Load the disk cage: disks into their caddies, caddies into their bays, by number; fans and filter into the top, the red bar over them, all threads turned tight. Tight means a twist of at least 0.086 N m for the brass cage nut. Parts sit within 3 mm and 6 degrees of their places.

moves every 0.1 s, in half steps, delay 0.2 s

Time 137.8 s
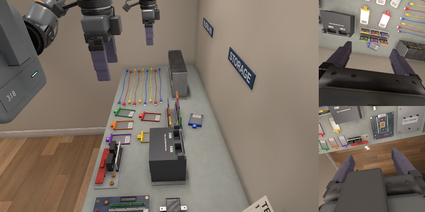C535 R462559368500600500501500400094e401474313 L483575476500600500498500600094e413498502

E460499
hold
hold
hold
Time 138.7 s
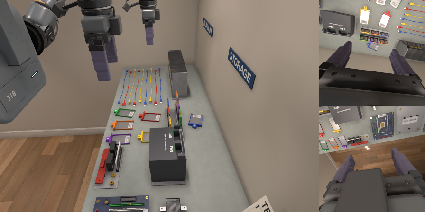C535 R462559368500600500501500400094e401474313 L483575476500600500498500600094e413498502

L471524545501546494500e450498527
L459534554499562494500
L446544555493574494500
L441550550489582493500
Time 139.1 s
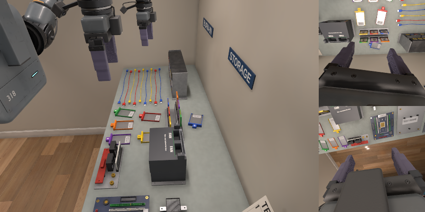C535 R462559368500600500501500400094e401474313 L477581485504600500532498595081e403499508

L443554540486584489500
L450552529484584482500
L461548518485578478500
L469544509487570476500e440588545
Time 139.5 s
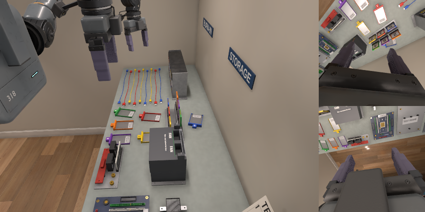C535 R462559368500600500501500400094e401474313 L465592494509598485581501558081e387514524

L477540503490564473500e441556525
L484538498491560469500e441512505
L486536499492558465500e439494496
L490540498492560455500e438496494
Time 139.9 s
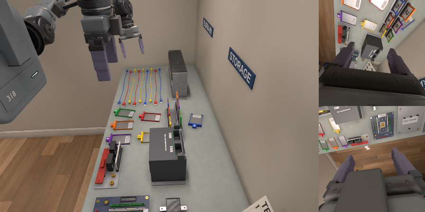C535 R462559368500600500501500400094e401474313 L460601494518593470598485512081e374526530

L497544495494564445500
L504548493501564434500
L514550493506560423500
L521552497515552417500
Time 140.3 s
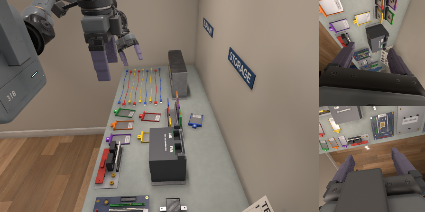C535 R462559368500600500501500400094e401474313 L459610493536581453579447469081e362526529

L529554499522542415500
L536562502532530417500
L539570507540518417500
L541582508549506423500
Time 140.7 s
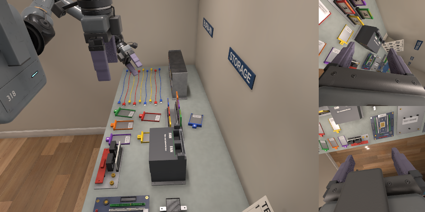C535 R462559368500600500501500400094e401474313 L466622492563557448520423440081e362533531

L542592506555494431500
L539606499563484441500
L535616492567476452500
L529610480563472468500
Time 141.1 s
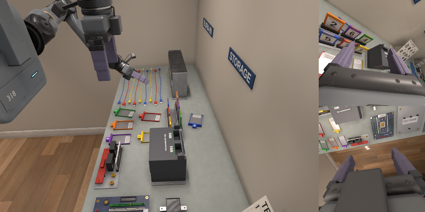C535 R462559368500600500501500400094e401474313 L475641493588534467486453413081e375556535

L523594473554472480500
L517568473540478489500
L513544478528484494500
L509522490515490497500
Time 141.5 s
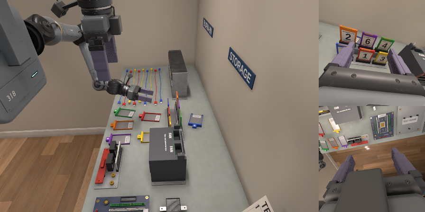C535 R462559368500600500501500400094e401474313 L480660488597524496497493400081e387585528

L501510494504496499500
hold
hold
L510512500
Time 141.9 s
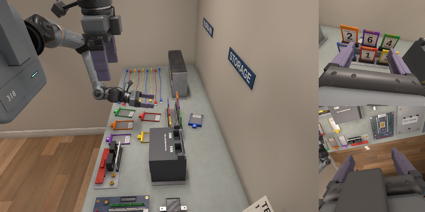C535 R462559368500600500501500400094e401474313 L481663486597522502502500400081e389591526

L520528501
L533552500
L539576501
L539586501
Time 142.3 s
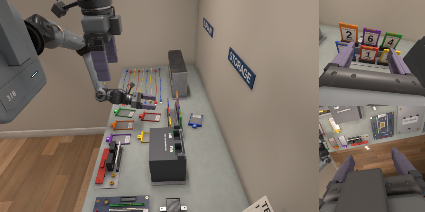C535 R462559368500600500501500400094e401474313 L486670487597523501502500400081e392596523

L533584501e529560447
L523568499e525548455
L516548500
L508526502
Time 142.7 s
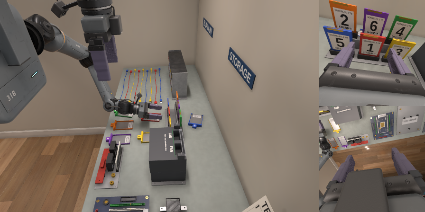C535 R462559368500600500501500400094e401474313 L493687487598522501501500400081e397608512

L501512502
hold
L500500500
hold
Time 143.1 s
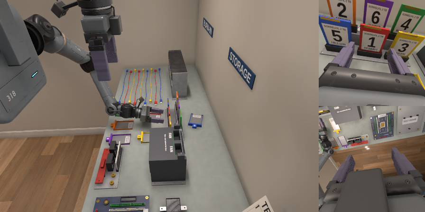C535 R462559368500600500501500400094e401474313 L494691487597523501502500400081e398611509

hold
L514502501
L527506500
L535506500
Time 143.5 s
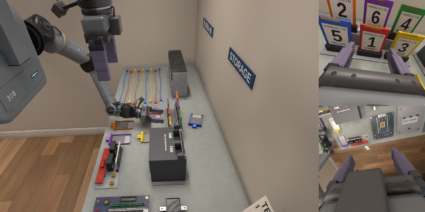C535 R462559368500600500501500400094e401474313 L495691487597523502502500400081e398611509

L533506500
L522504501
L510502500500498500477
hold
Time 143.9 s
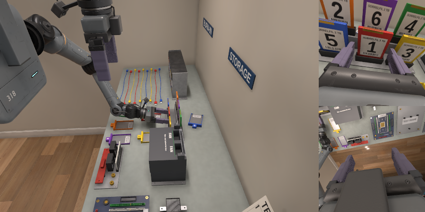C535 R462559368500600500501500400094e401474313 L502692487597523501502500400081e401613506

hold
hold
hold
hold
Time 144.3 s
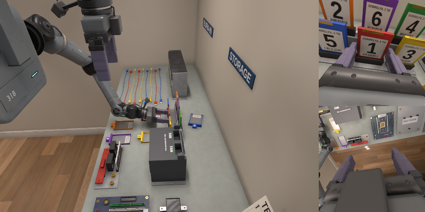C535 R462559368500600500501500400094e401474313 L502692487597523502503500400069e401613506

L500498500
L500482500
L500466500
L496462501501502506500
L488468499501502515500
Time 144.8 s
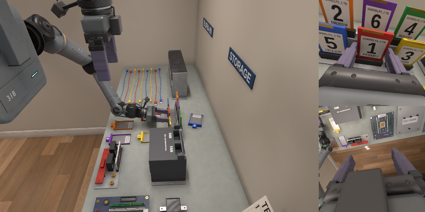C535 R462559368500600500501500400094e401474313 L502688487597523503503500400069e401611509

L467486500502500533500
L451502499505502550500
L443510505506504561500e493406558
L442514511505504565500e497410547
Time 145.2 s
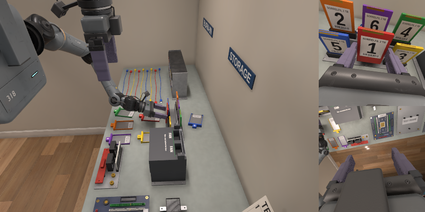C535 R462559368500600500501500400094e401474313 L495685487589545503502503400069e398597520

L441512517505504565500e499424533
L441512525503506564500e512438519
L445510534503506564500e531448507
L450512540504506571500e558466491
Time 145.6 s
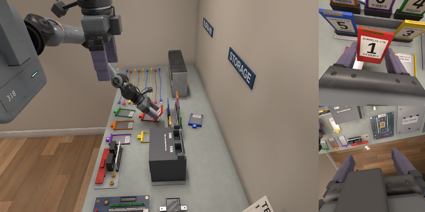C535 R462559368500600500501500400094e401474313 L483688490559581502495506400069e399580528

L459516544504506577500e585488471
L474518541503504577500e606510449
L494522534500504568500e620520427
L507526522501504558500e622524408
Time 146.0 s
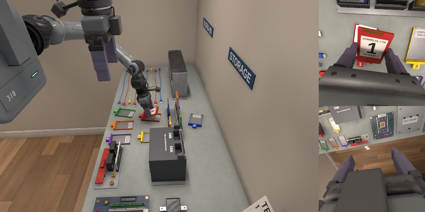C535 R462559368500600500501500400094e401474313 L474691499510599503487504401069e414576523

L513530513501502539500e599524410
L513530507501500521500
L505522505502500509500
L504510501
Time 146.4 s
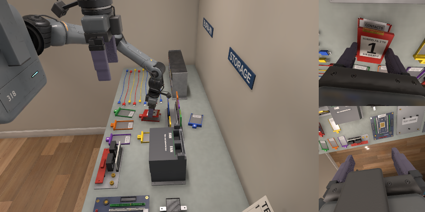C535 R462559368500600500501500400094e401474313 L475697503479598503485500401069e434582505

L502504500500500500500
hold
hold
hold
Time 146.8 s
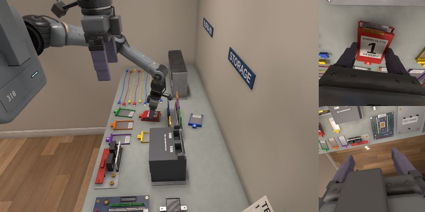C535 R462559368500600500501500400094e401474313 L476699503478597504485500401069e435583504

L500506500
L500512500
L500514500
L500512500
L500508500
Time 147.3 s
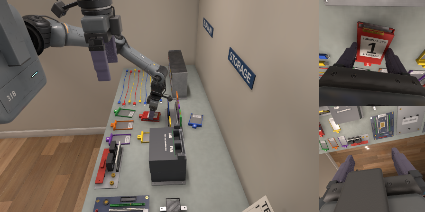C535 R462559368500600500501500400094e401474313 L476701503478597504485500401069e436584502

L500504500500500502510
L502502500500500502507
hold
hold
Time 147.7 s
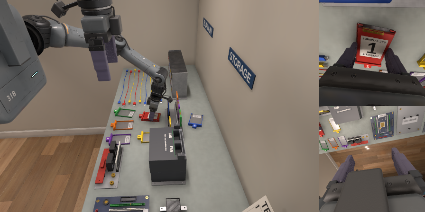C535 R462559368500600500501500400094e401474313 L476702503477597503485500401069e437585501

hold
hold
hold
L500496500
L498494501500500500468
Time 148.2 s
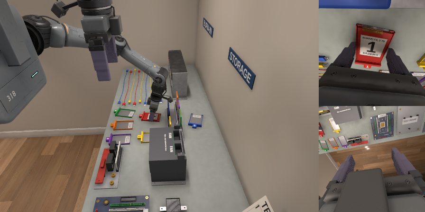C535 R462559368500600500501500400094e401474313 L476702503477597503485500401076e437586501

L487496503
L479500503500500498500
L483502502
hold
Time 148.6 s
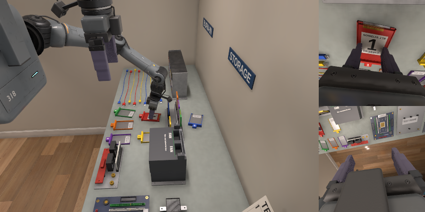C535 R462559368500600500501500400094e401474313 L473702503478597504485500401044e434584504

hold
hold
L500502500
L500506500
L499512498
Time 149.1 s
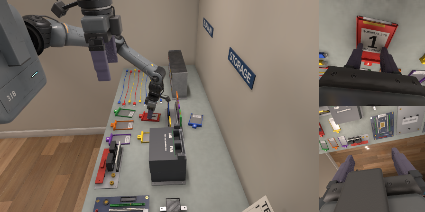C535 R462559368500600500501500400094e401474313 L473702504478597504485500401044e434584505

L497518497
L497522497
L495528497
L495530497
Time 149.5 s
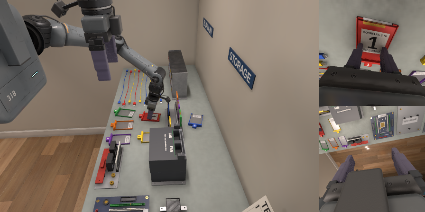C535 R462559368500600500501500400094e401474313 L473703504478598503485500401044e434585504

L493530496
hold
L493528496
L497516497
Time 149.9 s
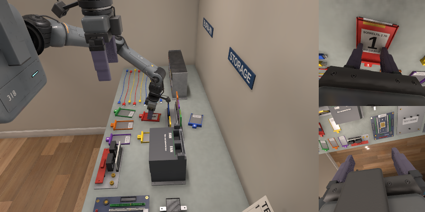C535 R462559368500600500501500400094e401474313 L473703504478598503485500401044e434585504

L499504498
R499500498 L497502495500500500500
hold
R500500500 L498504500
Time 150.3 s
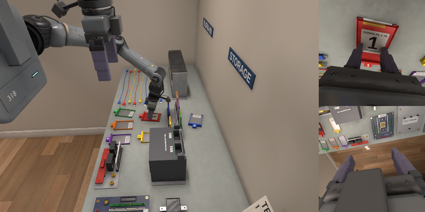C535 R462559368500600500501500400094e401474313 L473702503478598503485500401044e434585505

hold
hold
L500488502
L501472504500500500537
L512458501500500490500
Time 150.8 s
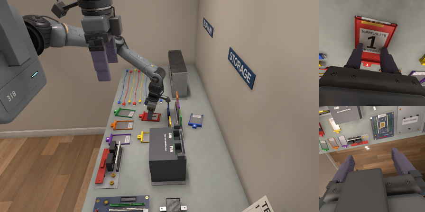C535 R462559368500600500501500400094e401474313 L472703503478598503485500401044e433584505

L522452493501498478500
L539442484501496459500
L555432474500494440500
L567422468499494426500
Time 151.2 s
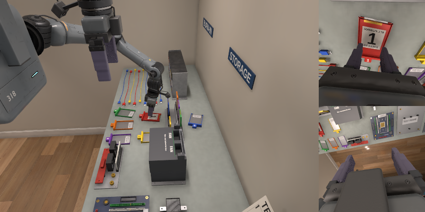C535 R462559368500600500501500400094e401474313 L476693502490599504486502401056e425576516

L571420467496494419500
L567436468496494423500
L558454471494494429500e440518519
L551476475495496433500e458542504
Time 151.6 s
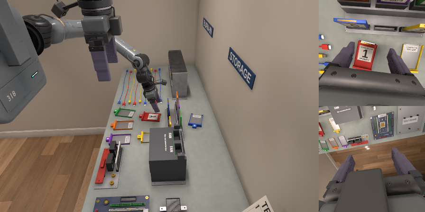C535 R462559368500600500501500400094e401474313 L491676496544590503493507400081e406571528

L543496481494496437500e474566490
L541508483494496439500e488586474
L534520485495496443500e499602459
L527532488498498446500e507608444
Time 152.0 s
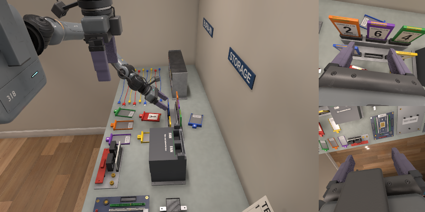C535 R462559368500600500501500400094e401474313 L502672490580560502500504400081e400584526

L519534490498500456500e514594442
L511528490499500469500
L505518495500500482500
L501510496500500492500
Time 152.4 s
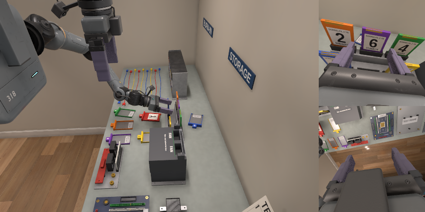C535 R462559368500600500501500400094e401474313 L507677488596529502502500400081e402602515

hold
hold
L500502500
hold
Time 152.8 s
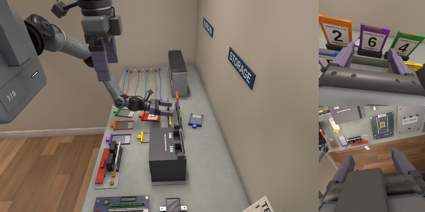C535 R462559368500600500501500400094e401474313 L507679487597523502502500400081e402605513

hold
L512502501
L525506500
L535506500
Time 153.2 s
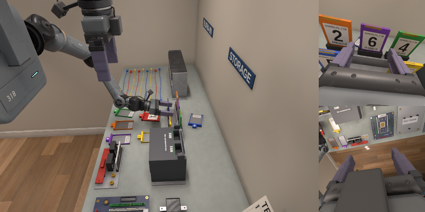C535 R462559368500600500501500400094e401474313 L508679487597523502502500400081e403605513

L535508500
L527506500
L513504499500500502477
hold
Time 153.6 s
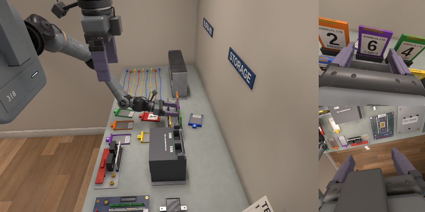C535 R462559368500600500501500400094e401474313 L515681487597523502502500400081e406607509

L500500502
hold
hold
hold
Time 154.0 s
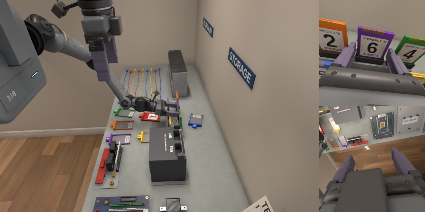C535 R462559368500600500501500400094e401474313 L516681487597524502502500400069e406607509

L500498500
L500484500
L500466500
L492456500501500504500
L482454500500502508500
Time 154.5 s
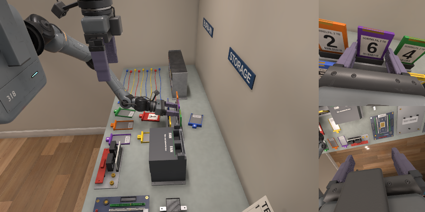C535 R462559368500600500501500400094e401474313 L516679487597524502502500400069e406605512

L458462496499508520500
L435474489500516533500
L407486476504526546500
L386496459506534555500
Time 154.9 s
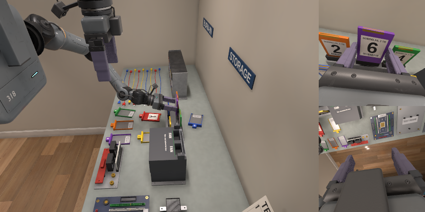C535 R462559368500600500501500400094e401474313 L509670487594535498498500400069e400591523

L372504449509534560500
L367508444512530562500
L365512446514520563500
L364514448516508563500
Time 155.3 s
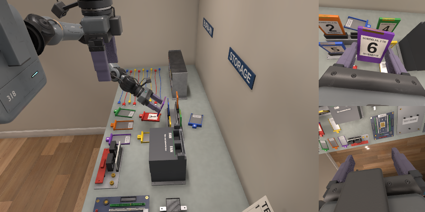C535 R462559368500600500501500400094e401474313 L484669478570569483475501403069e390572532

L368524449515492565500e555512486
L376532450515478565500e594532469
L396548455514470563500
L415568459513466560500
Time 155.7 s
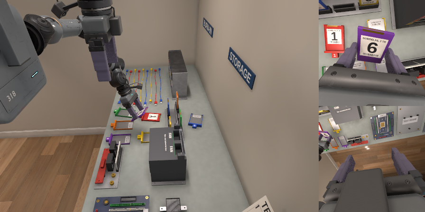C535 R462559368500600500501500400094e401474313 L455673466530595490475498403069e400574529

L435578462508470553500
L449578465504476546500
L465572475502484533500
L481560485502492519500
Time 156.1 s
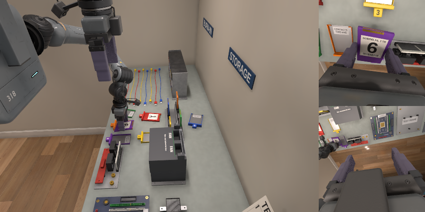C535 R462559368500600500501500400094e401474313 L437688458490600500497499400069e417588516

L491538494500498508500
L498516500
L502504500
hold
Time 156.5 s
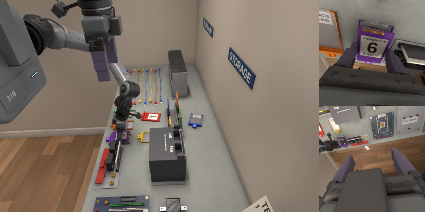C535 R462559368500600500501500400094e401474313 L433699455477597500502500400069e420593511

hold
L498504500500500502500
L498510500499498504500
L498514500
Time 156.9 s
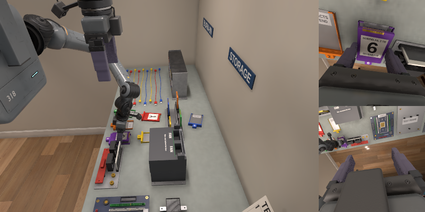C535 R462559368500600500501500400094e401474313 L433699455477597500502500400069e420594511

L500514500
L500510500
L500504500500500500510
L500500500500500500507
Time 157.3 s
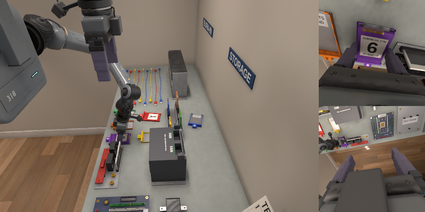C535 R462559368500600500501500400094e401474313 L433702455476597499503500400069e420595510

hold
hold
hold
hold
hold
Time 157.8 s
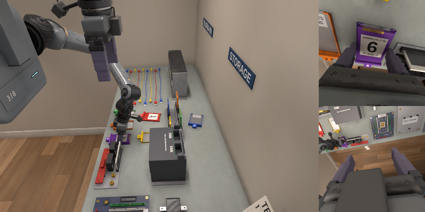C535 R462559368500600500501500400094e401474313 L433702455476597499503500400076e420595510

L500498500
L498496501500500500468
L490496500500500498500
L482498500501500496500
L484500498
